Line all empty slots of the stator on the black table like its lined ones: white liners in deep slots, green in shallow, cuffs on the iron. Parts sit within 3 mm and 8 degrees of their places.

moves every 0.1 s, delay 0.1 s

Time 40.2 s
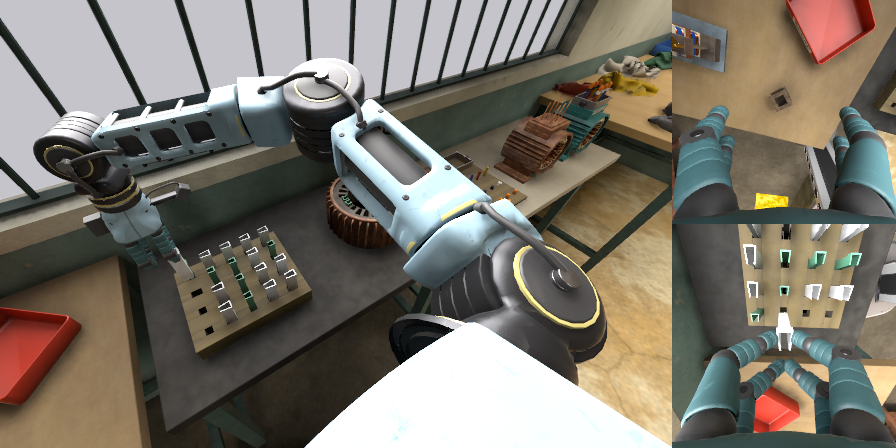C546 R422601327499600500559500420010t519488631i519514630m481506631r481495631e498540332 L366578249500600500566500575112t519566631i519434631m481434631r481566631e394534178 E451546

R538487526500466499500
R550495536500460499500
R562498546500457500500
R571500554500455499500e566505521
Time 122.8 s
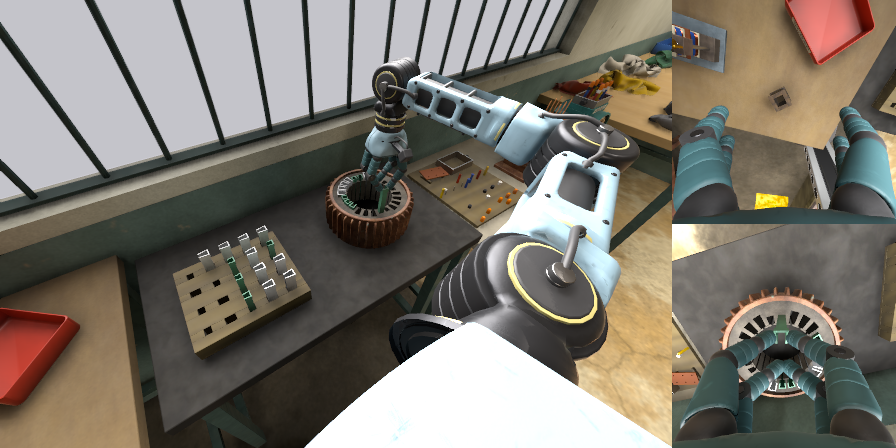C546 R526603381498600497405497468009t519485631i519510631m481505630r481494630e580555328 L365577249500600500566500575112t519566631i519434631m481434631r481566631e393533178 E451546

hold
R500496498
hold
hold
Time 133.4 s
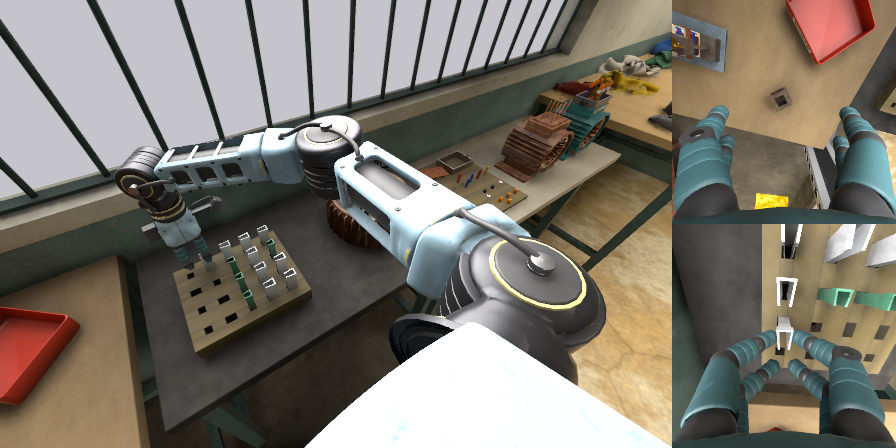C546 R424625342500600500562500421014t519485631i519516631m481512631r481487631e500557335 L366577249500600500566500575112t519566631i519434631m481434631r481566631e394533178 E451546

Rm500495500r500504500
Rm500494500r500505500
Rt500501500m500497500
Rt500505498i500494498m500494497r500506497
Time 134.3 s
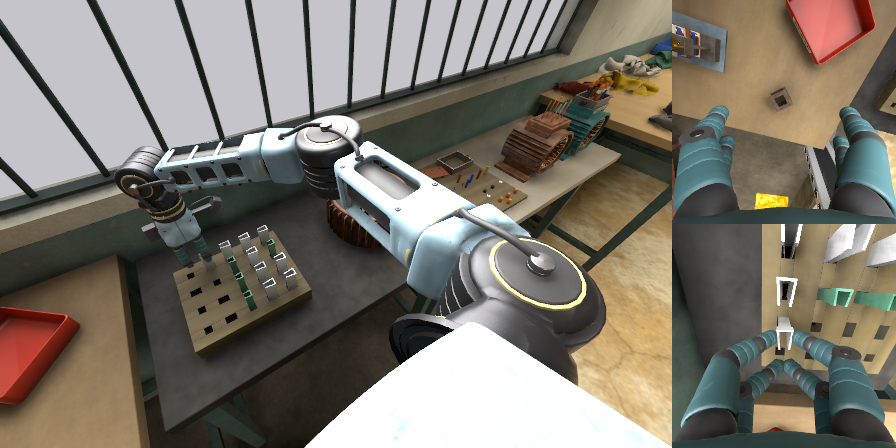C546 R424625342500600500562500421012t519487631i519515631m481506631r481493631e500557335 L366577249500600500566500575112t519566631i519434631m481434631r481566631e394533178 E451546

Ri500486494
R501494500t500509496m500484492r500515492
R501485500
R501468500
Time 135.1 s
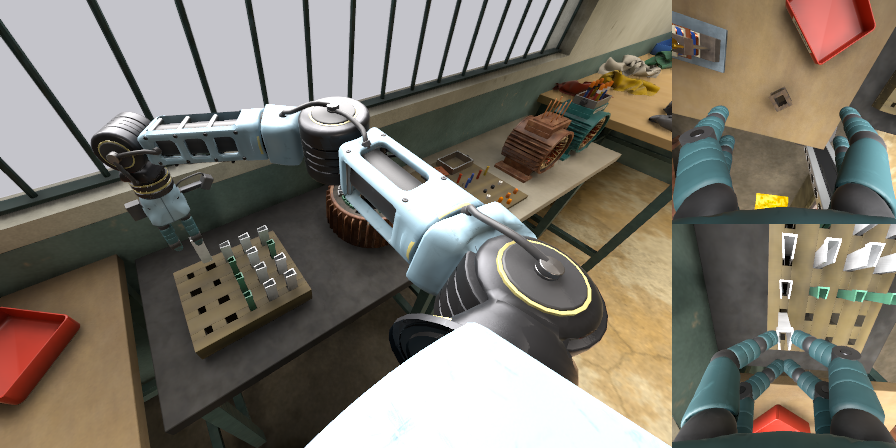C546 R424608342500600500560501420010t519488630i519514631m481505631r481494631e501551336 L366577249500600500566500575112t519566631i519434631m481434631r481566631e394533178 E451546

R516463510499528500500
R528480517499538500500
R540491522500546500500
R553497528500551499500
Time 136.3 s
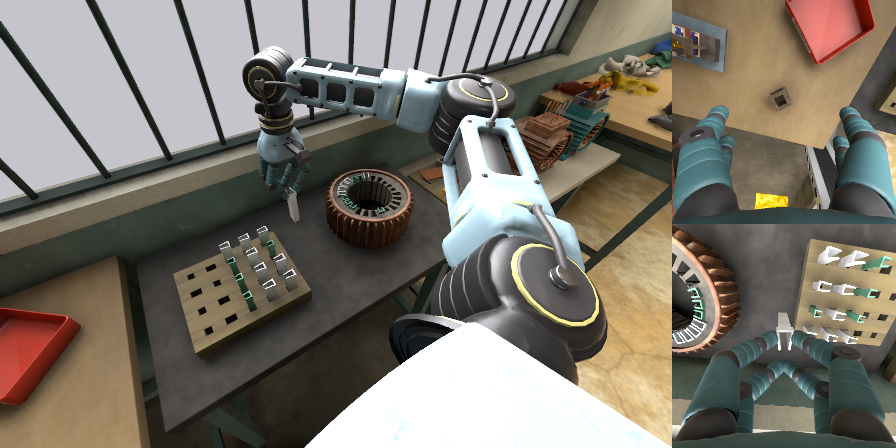C546 R477596368498600500419498442010t519488630i519514631m481505631r481494631e547547344 L365578249500600500566500575112t519566631i519434631m481434631r481566631e393533178 E451546

R582500529500555500500
R576500525500553500500
R566500520500549499500
R553502515500540499500
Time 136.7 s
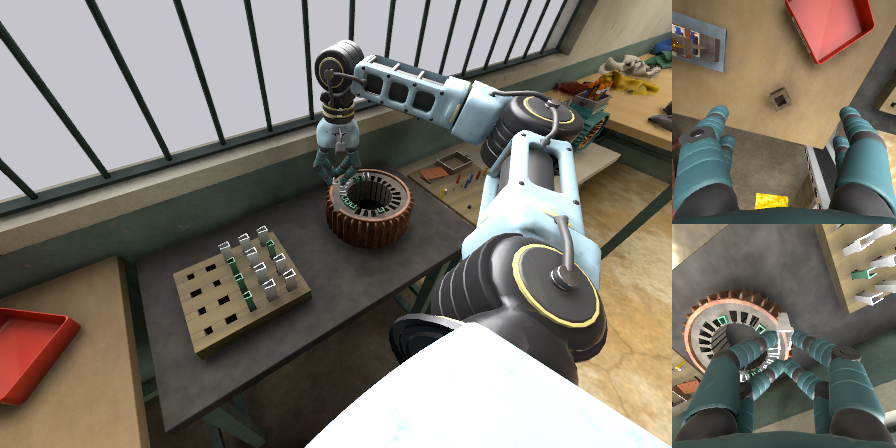C546 R503596378497600500400497500010t519488630i519514631m481505631r481494631e567551338 L365577249500600500566500575112t519566631i519434631m481434631r481566631e393533178 E451546

R539506510500530499500
R524508506500519499500
R513508503500510500500
R505506501
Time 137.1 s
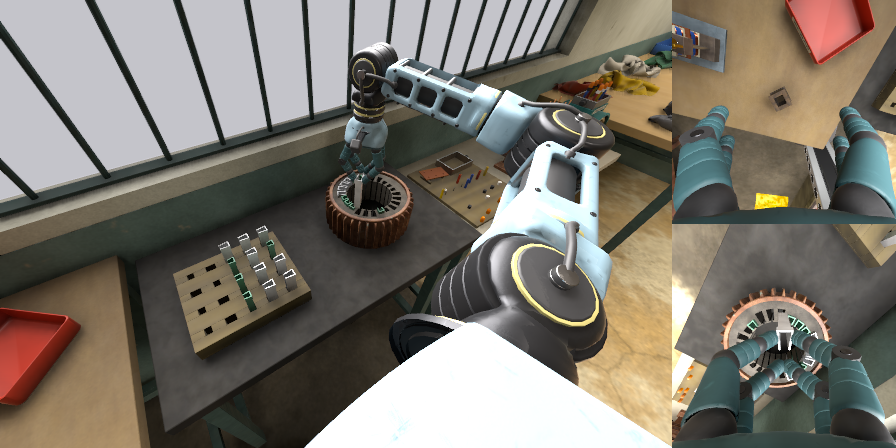C546 R515598382498600501406498534010t519488630i519514631m481505631r481494631e575553333 L365577249500600500566500575112t519566631i519434631m481434631r481566631e393533178 E451546

R502504499
hold
hold
R500499499
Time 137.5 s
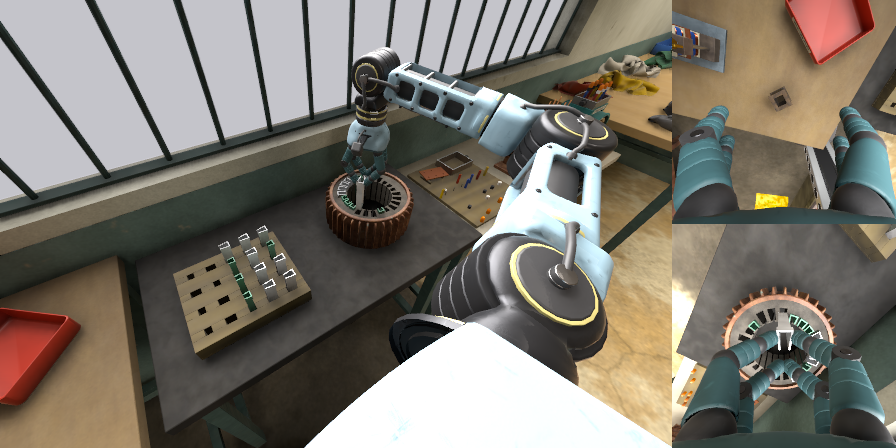C546 R516599382498600501407498535010t519488630i519514631m481505631r481494631e575554332 L365578249500600500566500575112t519566631i519434631m481434631r481566631e393533178 E451546

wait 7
R500499498
Rt500508497i500485494
hold
hold
hold
hold
hold
R501503497501504501500
R501506496501507501500
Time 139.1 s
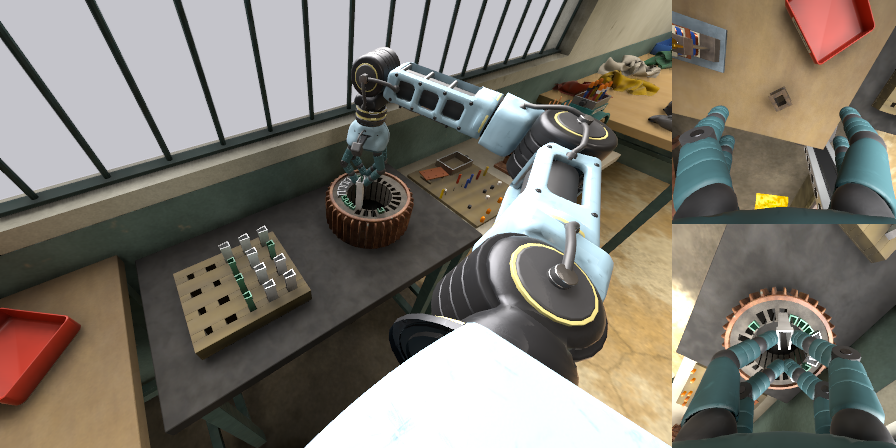C546 R516599382498600501406498535010t519488630i519514631m481505631r481494631e575554332 L365578249500600500566500575112t519566631i519434631m481434631r481566631e393533178 E451546

R501508496
R501508497500504501500
R501507498
R500506499
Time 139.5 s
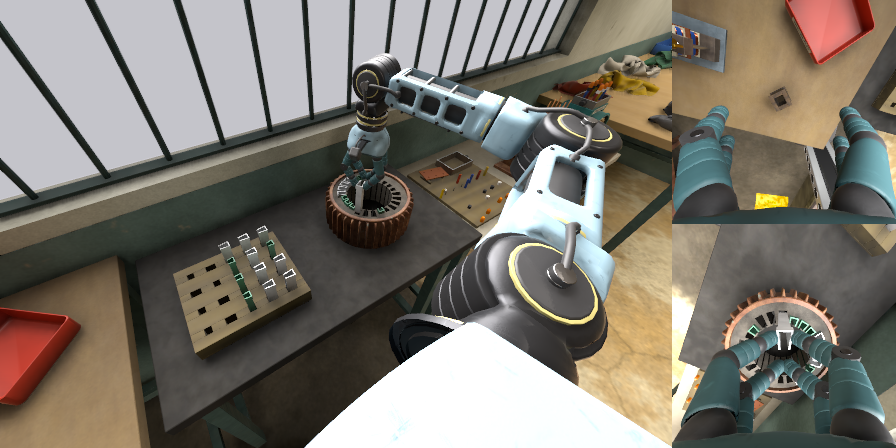C546 R516602381497600502409497541010t519488630i519514631m481505631r481494631e577554332 L365577249500600500566500575112t519566631i519434631m481434631r481566631e393533178 E451546

R501506499
R500506499
hold
hold
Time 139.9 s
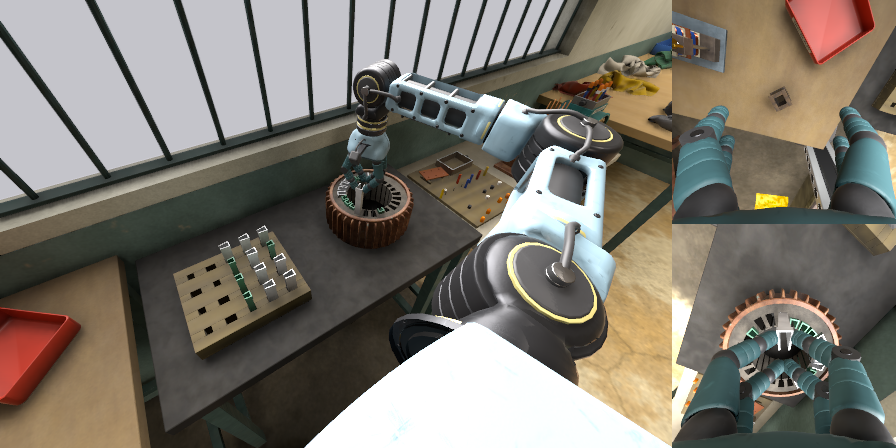C546 R516604381496600501409496542010t519488630i519514631m481505631r481494631e577555331 L365578249500600500566500575112t519566631i519434631m481434631r481566631e393533178 E451546

R501501499
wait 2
R501502499
R500503499
hold
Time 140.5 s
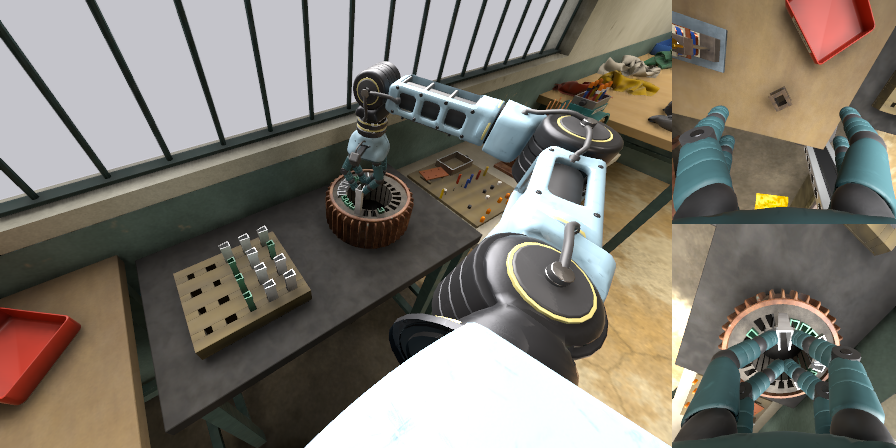C546 R516604381496600501409496542010t519488630i519514631m481505631r481494631e577555331 L365578249500600500566500575112t519566631i519434631m481434631r481566631e393533178 E451546

hold
hold
hold
R501506499
R501513499
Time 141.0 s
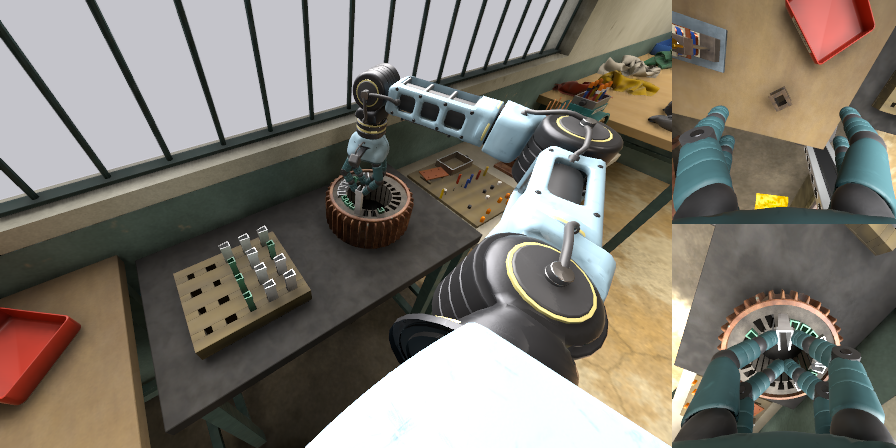C546 R516605381496600501409496542010t519488630i519514631m481505631r481494631e577555331 L365578249500600500566500575112t519566631i519434631m481434631r481566631e393533178 E451546

R501524499
R501531500
R501531500
R501526499
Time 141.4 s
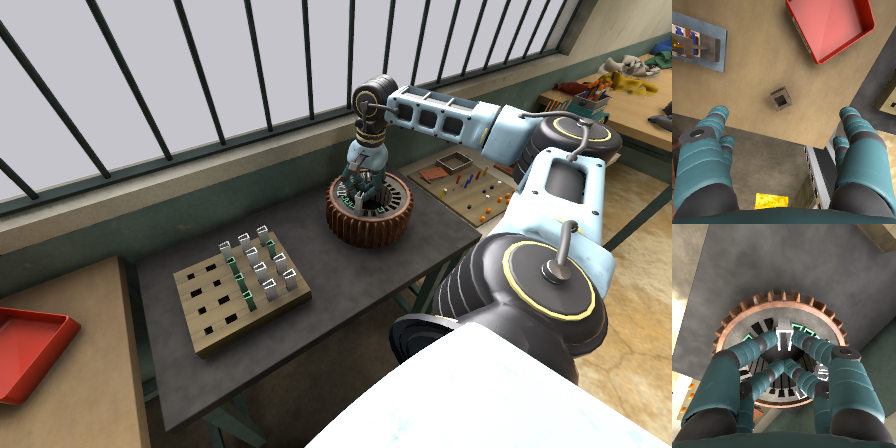C546 R516611381496600501409496542010t519488630i519514631m481505631r481494631e577555332 L365578249500600500566500575112t519566631i519434631m481434631r481566631e393533179 E451546

R501516499
hold
hold
hold
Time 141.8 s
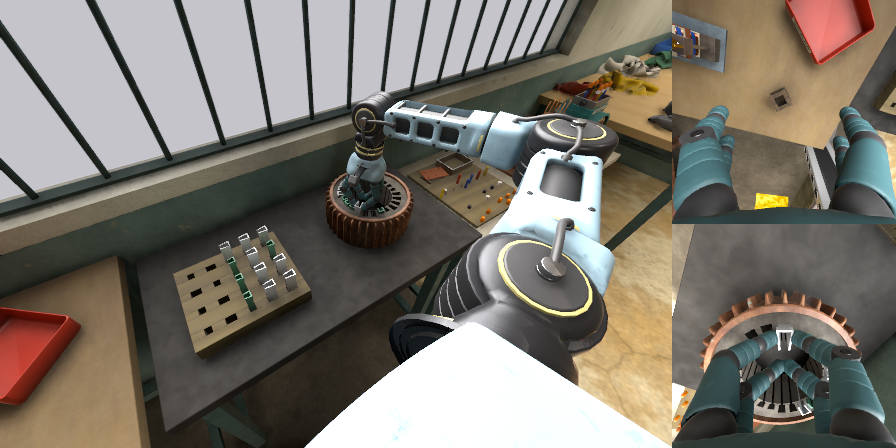C546 R516617381496600501409496542010t519488630i519514631m481505631r481494631e577555331 L365578249500600500566500575112t519566631i519434631m481434631r481566631e393533178 E451546

hold
Rt500504499i500492497m500492496r500508497
Rt500499500i500499500m500501500r500501500
Rt500498500i500502500m500502500r500498500
Rt500496500i500504500m500504500r500496500
Rt500492500i500508500m500512500r500488500
Rt500494500i500508500m500512500
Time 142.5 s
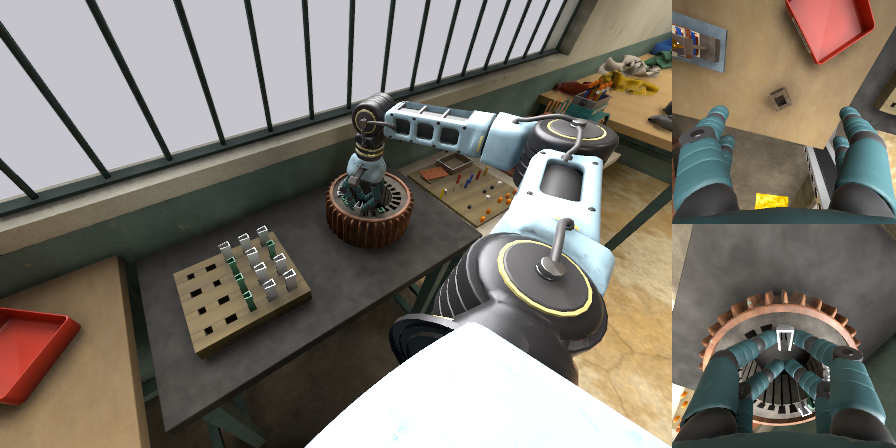C546 R516618381496600501409496542015t519485631i519517631m481508632r481492631e577555331 L365578249500600500566500575112t519566631i519434631m481434631r481566631e393533178 E451546

Rt500498500i500502500
Ri500498500
R500494499
R500485499500499499500
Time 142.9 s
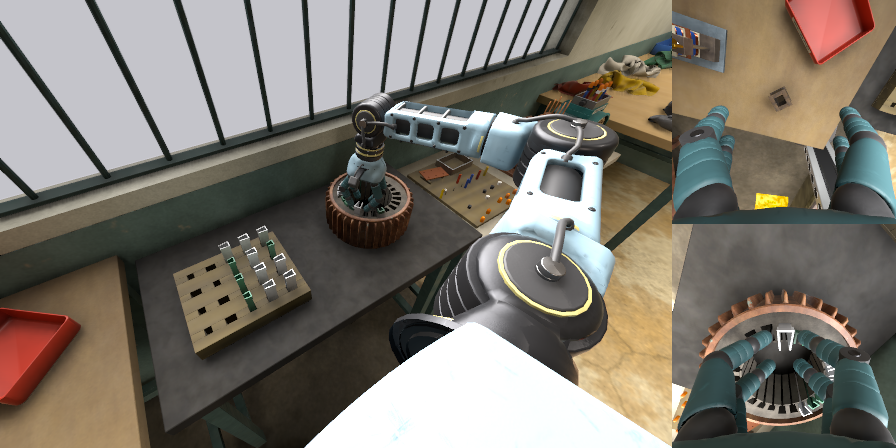C546 R516618381496600501409496542025t519480631i519521631m481519632r481482631e577555331 L365577249500600500566500575112t519566631i519434631m481434631r481566631e393533178 E451546

R501481497499497497500
R504483494498493494500
R506490491497491492500
R507497490497490491500
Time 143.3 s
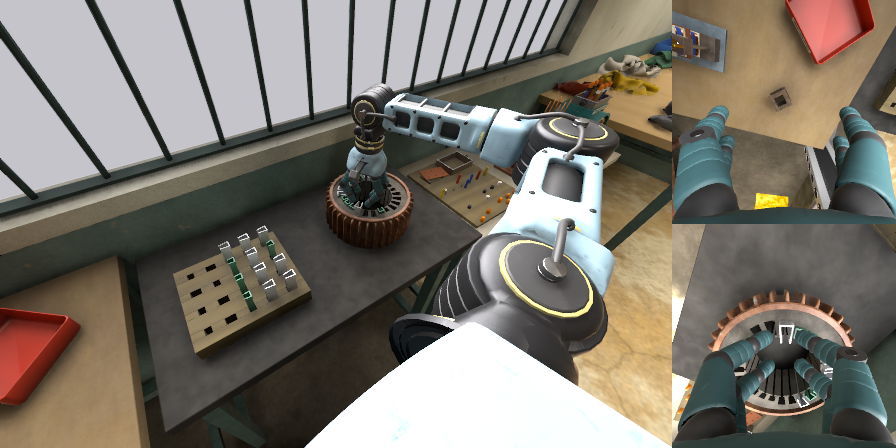C546 R517613380499600501408499539023t519481631i519520631m481520632r481481632e577555332 L365577249500600500566500575112t519566631i519434631m481434631r481566631e393533178 E451546

R505504492497492492500
R503511495
R502515497
R501516498
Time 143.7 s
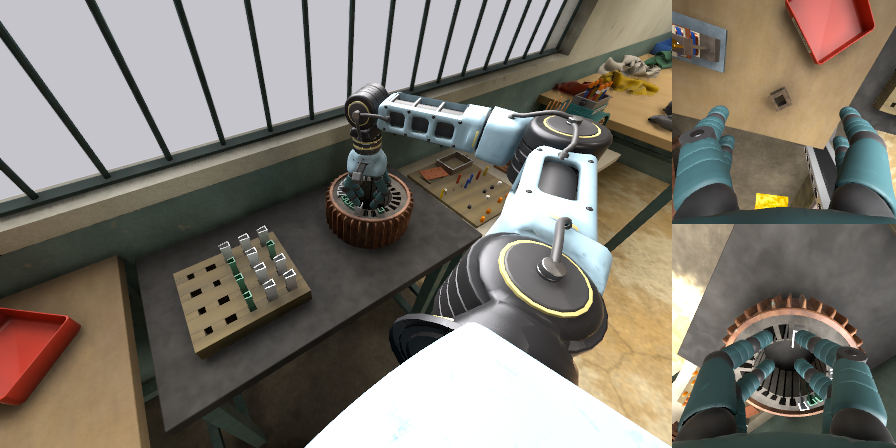C546 R519614378508600498405509530022t519481631i519519631m481520632r481481632e575555333 L365578249500600500566500575112t519566631i519434631m481434631r481566631e393533178 E451546

R501514499
Rr500499500
Ri500501501
hold
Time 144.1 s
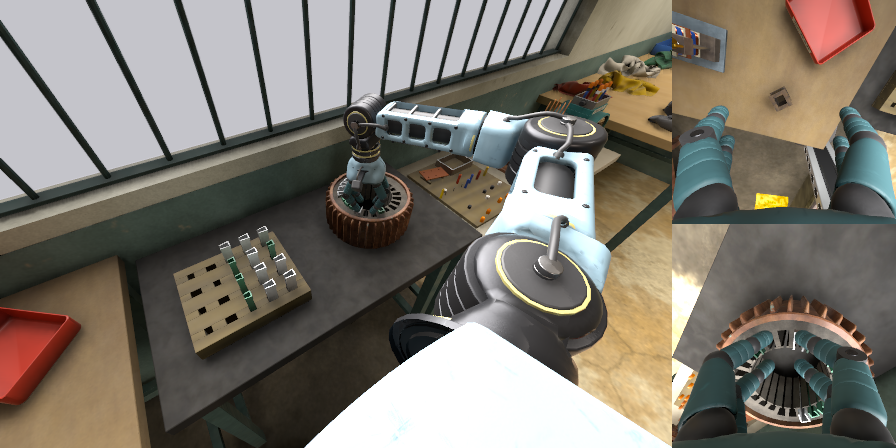C546 R519618378509600497405509529022t519481631i519519631m481520632r481481632e575555333 L365578249500600500566500575112t519566631i519434631m481434631r481566631e393533178 E451546

hold
R501491499i500502501
R500481498500498500500
R494476495500491501500
R487479490499482501500i500499500
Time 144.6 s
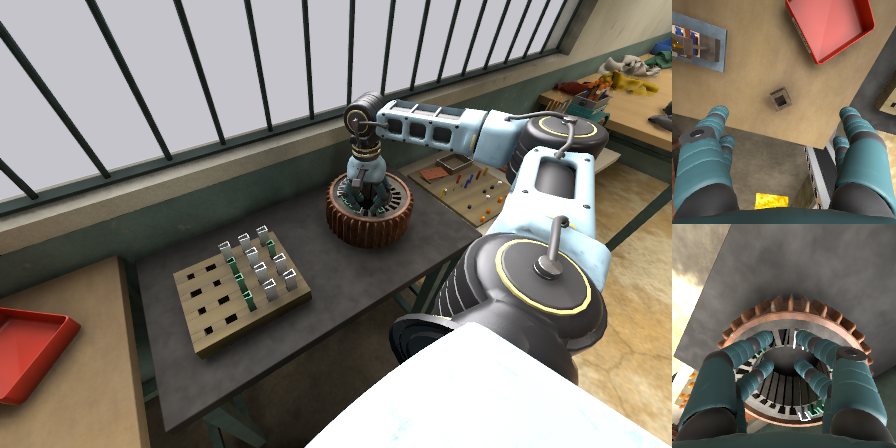C546 R519616378509600497405509529023t519481631i519520631m481520632r481480632e575555333 L365578249500600500566500575112t519566631i519434631m481434631r481566631e393533178 E451546

R476487482498469502500i500499500
R465494475497459502500
R454498465497451503500
R446500456497446503500
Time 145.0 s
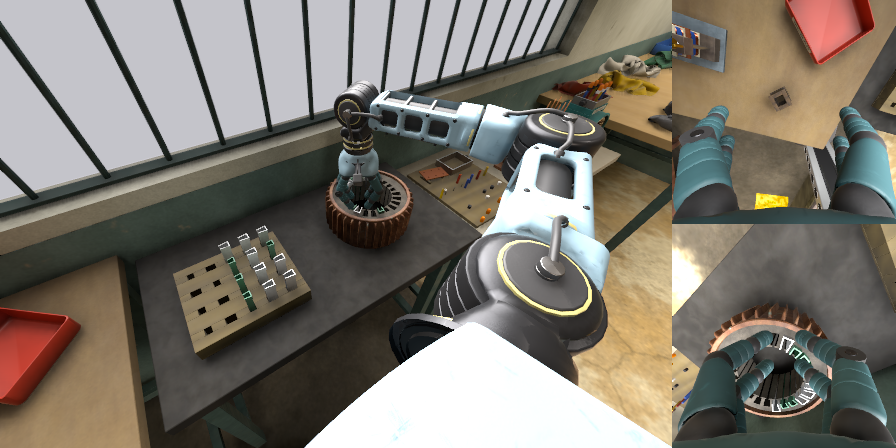C546 R512611373507600498400507499022t519481631i519519631m481520632r481480632e573555334 L365577249500600500566500575112t519566631i519434631m481434631r481566631e393533178 E451546

R441500449497444503500
R438500445497443503500
R437499443497443503500e457495518 Le500500501
R438499442497443504500
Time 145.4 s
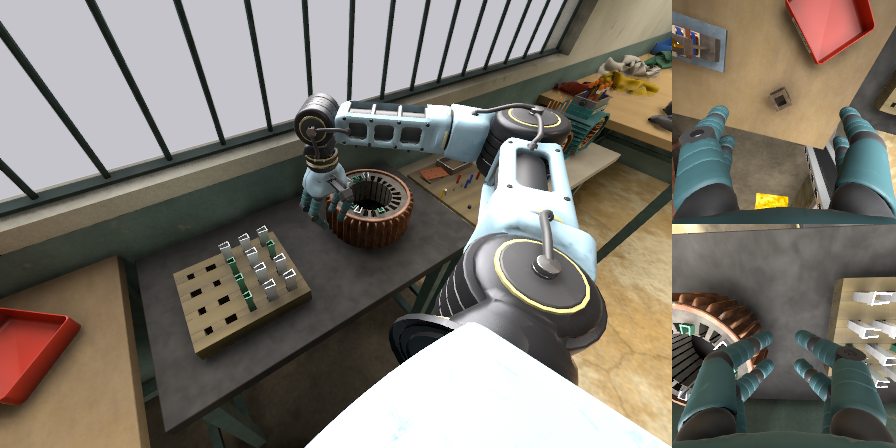C546 R493611358506600499420504440022t519481631i519519631m481520632r481480632e564554339 L365577249500600500566500575112t519566631i519434631m481434631r481566631e393533178 E451546

R440499441498443503500
R442499441498443503500
R444499441499443503500
R448499444499444503500e443498504
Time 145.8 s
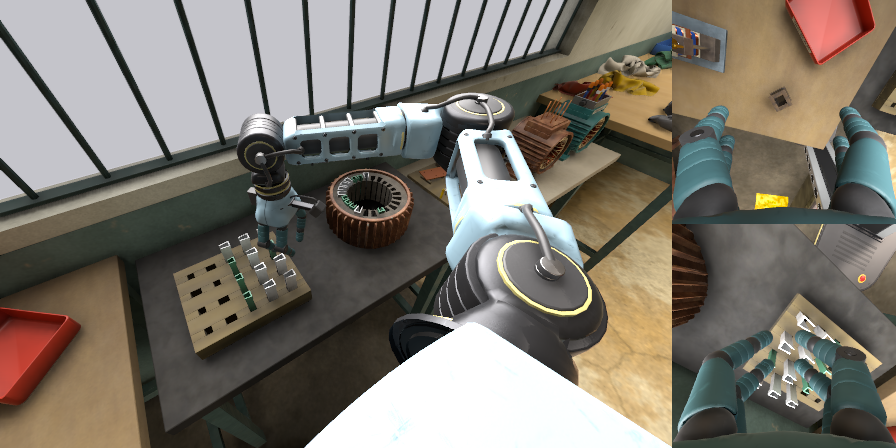C546 R473611339504600500474501403022t519481631i519519631m481520632r481480632e547553344 L365577249500600500566500575112t519566631i519434631m481434631r481566631e393533178 E451546

R457500450499448503500e449497500
R466502459499454503500
R476510470499466502500
R485519481499477502500
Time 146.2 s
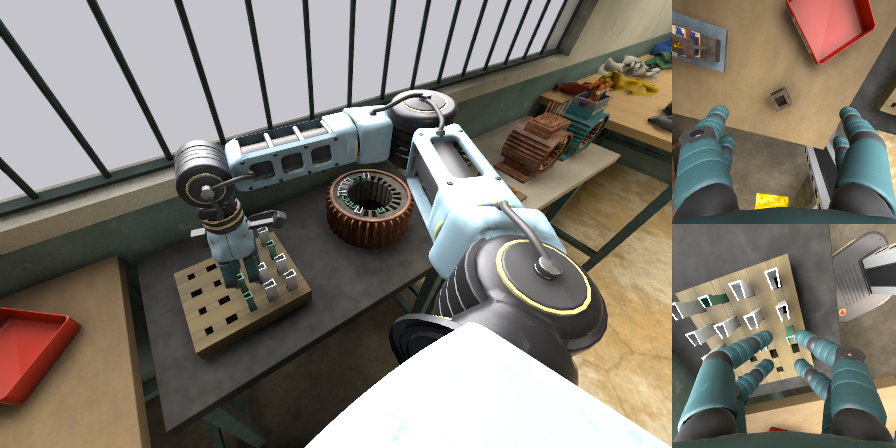C546 R457611322501600500535500406022t519481631i519519631m481520632r481480632e530552345 L365578249500600500566500575112t519566631i519434631m481434631r481566631e394533178 E451546

R492529490500487501500
R497534496500494501500
R500531499
R501523499
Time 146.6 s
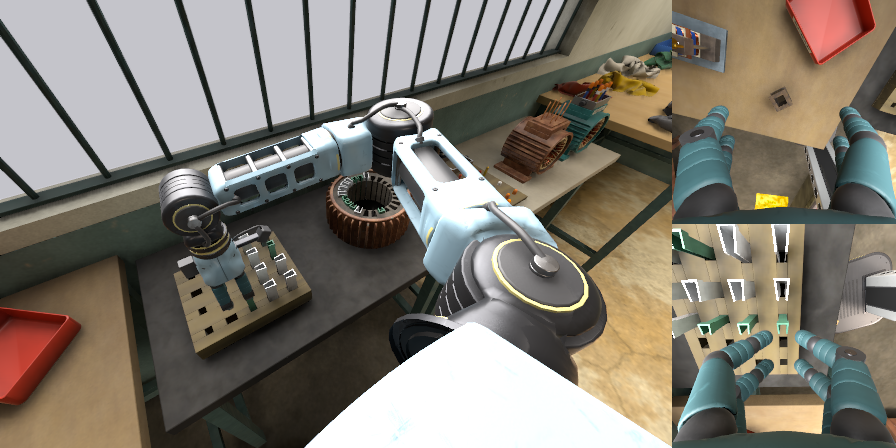C546 R453619317500600500554500416022t519481631i519519631m481520632r481480632e524555344 L365578249500600500566500575112t519566631i519434631m481434631r481566631e394533178 E451546

R501513499
hold
hold
hold
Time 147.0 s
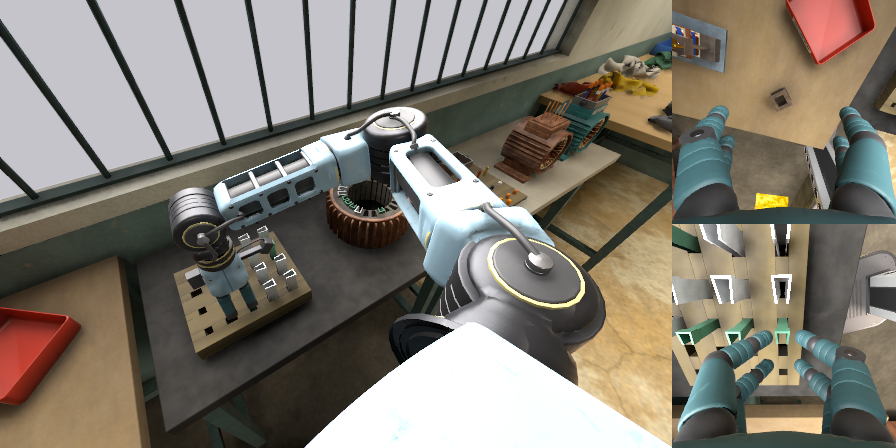C546 R453625317500600500554500416022t519481631i519519631m481520632r481480632e523558344 L365578249500600500566500575112t519566631i519434631m481434631r481566631e394533178 E451546

hold
hold
hold
R502500501
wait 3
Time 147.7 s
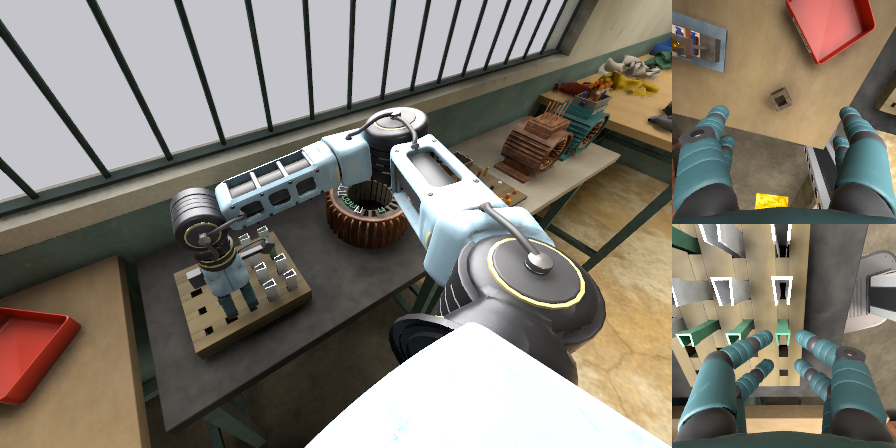C546 R453625317500600500554500416022t519481631i519519631m481520632r481480632e524558344 L365578249500600500566500575112t519566631i519434631m481434631r481566631e394533178 E451546

hold
Rt500504501i500494500m500494500r500506500
hold
Rt500505500m500494499r500506499
Rt500506500i500494500m500493500r500506500
Rt500506500i500494500r500506500
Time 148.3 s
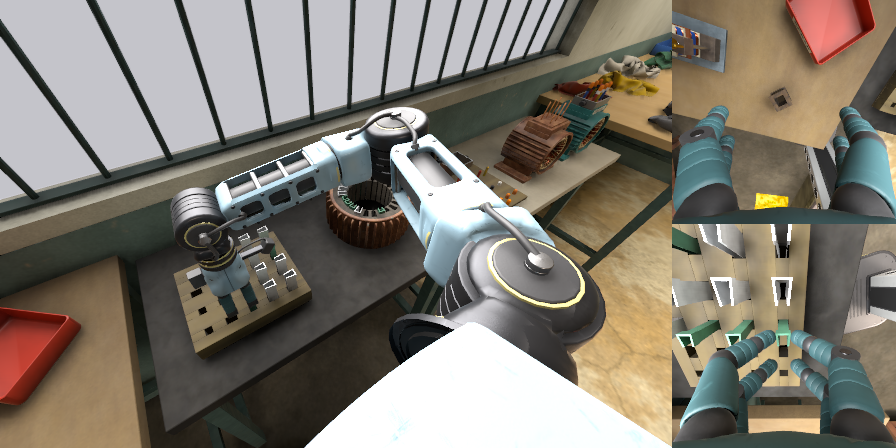C546 R453625317500600500554500416013t519485631i519514631m481515632r481485631e524558344 L365578249500600500566500575112t519566631i519434631m481434631r481566631e394533178 E451546

Rt500500499i500499500m500495500r500505500
Rt500499499m500494500r500506500
Rm500494500r500506500
Rt500507499i500491497m500495498r500505498
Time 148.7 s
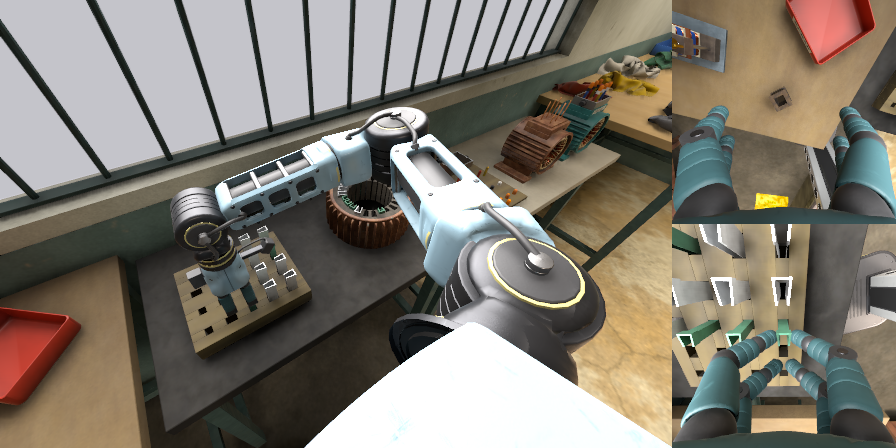C546 R453625317500600500554500416012t519486631i519514632m481508631r481491631e524558344 L365578249500600500566500575112t519566631i519434631m481434631r481566631e394533178 E451546

Rt500511497i500486495m500491495r500509495
Rt500513495i500482492m500487492r500513492
hold
R501494499
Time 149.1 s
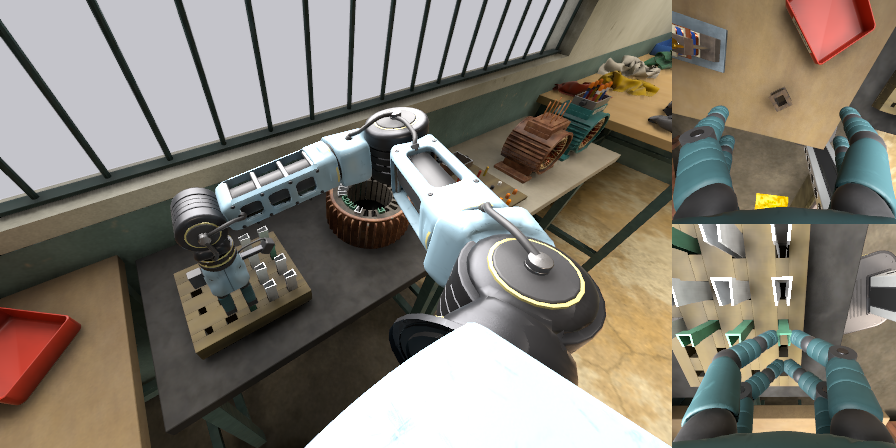C546 R453625317500600500554500416009t519488631i519513632m481506631r481494630e524558344 L365578249500600500566500575112t519566631i519434631m481434631r481566631e394533178 E451546

R501485499t500510496r500511494
R501468500
R501450500
R501438501500503500500
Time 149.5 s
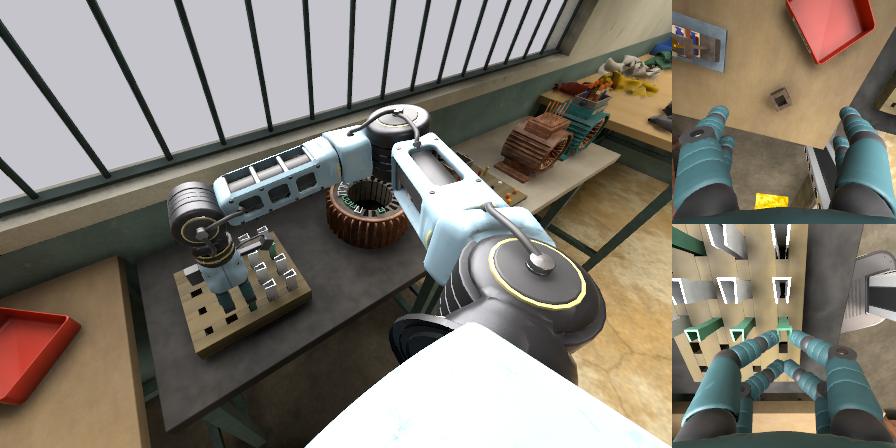C546 R453621317500600500554500416008t519488631i519513632m481505630r481494630e524557344 L365578249500600500566500575112t519566631i519434631m481434631r481566631e394533178 E451546

R503434502500506500500e502473499
R509445508500513500500e510477500
R518462517500520500500e520484501
R530480528499527499500
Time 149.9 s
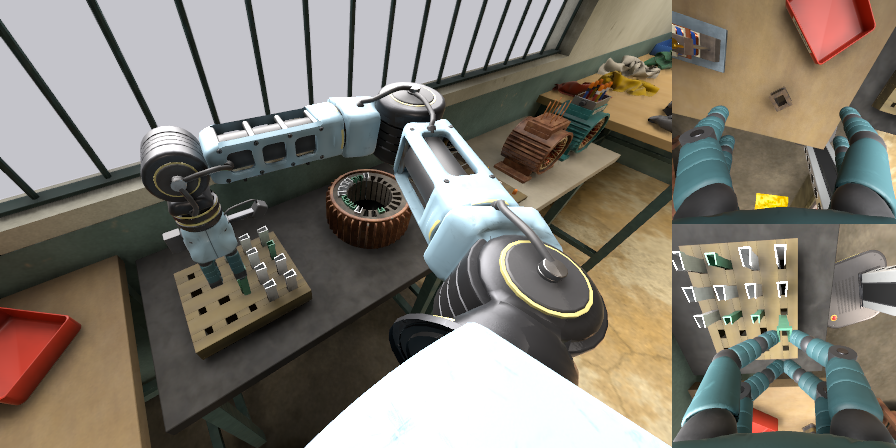C546 R454601318499600500548501413008t519488631i519513632m481505630r481494630e526549345 L365578249500600500566500575112t519566631i519434631m481434631r481566631e394533178 E451546

R543491539499532499500
R555497549499535499500
R565499556500536500500
R571500561500536500500
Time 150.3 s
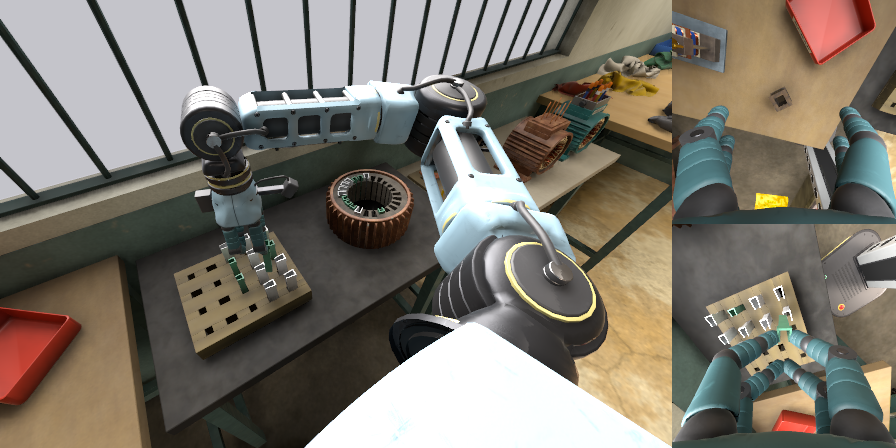C546 R466596330500600499516499401008t519488631i519513632m481505630r481494630e541548345 L365578249500600500566500575112t519566631i519434631m481434631r481566631e394533178 E451546

R575500562500536499500
R576500563500537499500
R576500563500537499500
R577500562500537499500
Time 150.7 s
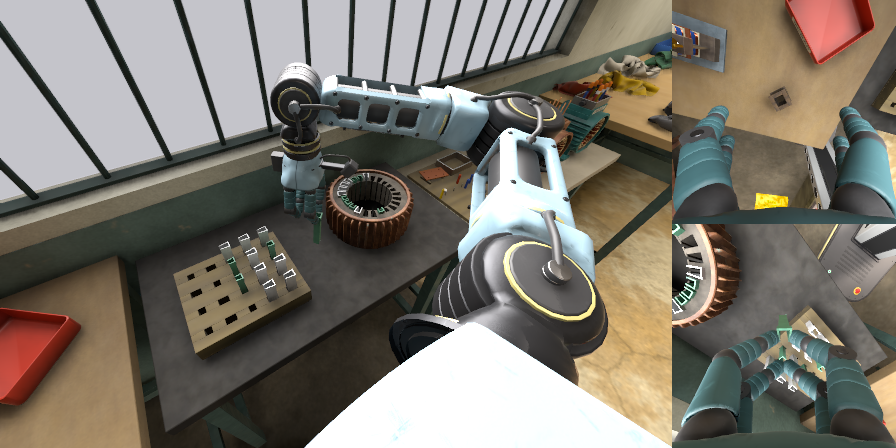C546 R489596350499600499475498403008t519488631i519513632m481505630r481494630e565552339 L365578249500600500566500575112t519566631i519434631m481434631r481566631e393533178 E451546

R577500561500537499500
R572500557500535499500
R565500550500533499500
R552502540500528499500e511504492
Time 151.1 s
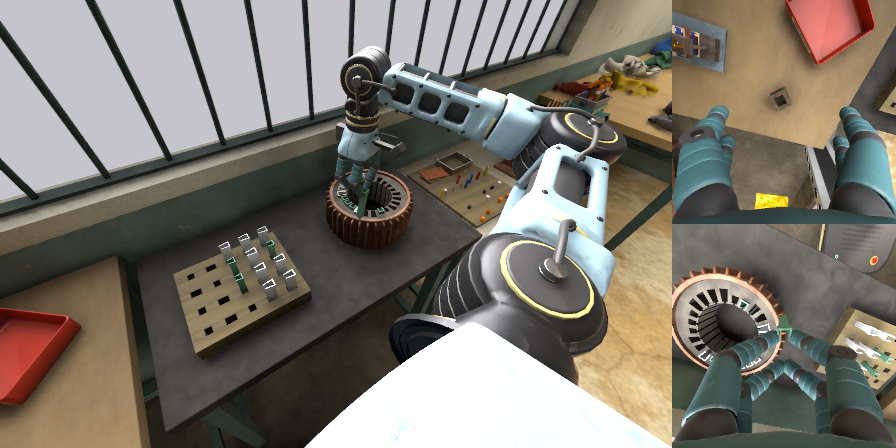C546 R514596371498600498437497422008t519488631i519513632m481505630r481494630e578554330 L365578249500600500566500575112t519566631i519434631m481434631r481566631e393533178 E451546

R539506529501522499500e507504495
R525508519501515499500e504503497
R514508510e502501499
R506506503e501500500
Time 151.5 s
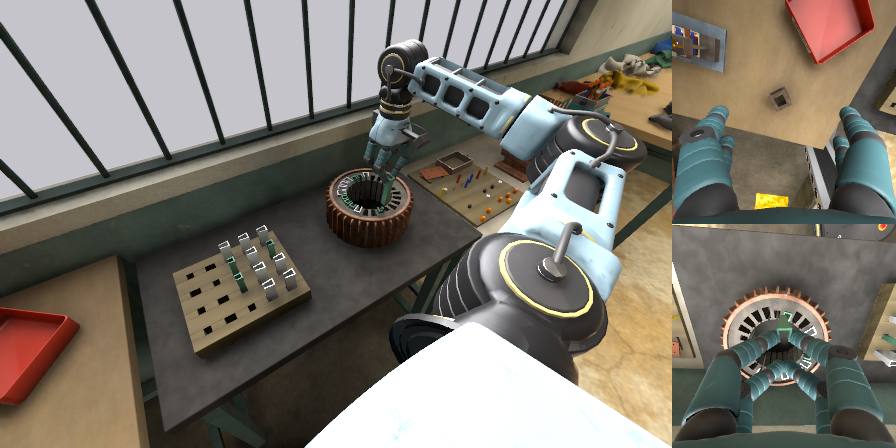C546 R528597382498600498418497443008t519488631i519513632m481505630r481494630e581554328 L365577249500600500566500575112t519566631i519434631m481434631r481566631e393533178 E451546

R502504500e501501500
hold
hold
hold
